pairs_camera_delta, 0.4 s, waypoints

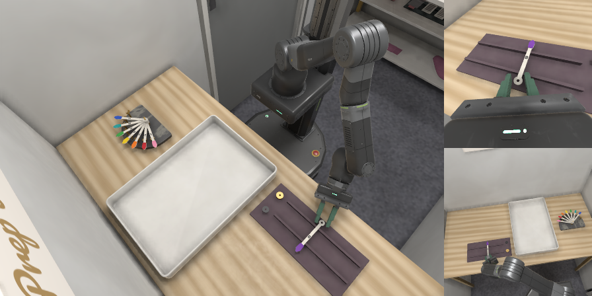R 344 249 996, -30 94 17, -90 -34 26, 28. Base. Camera 1864, -7 -49 -87

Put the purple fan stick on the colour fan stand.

position x=+0 y=+0 z=+0 rotation rx=-0.1 ry=+0.1 rz=-0.1 grip=-28 | base forward=+0 left=+0 turn_left=+0.0
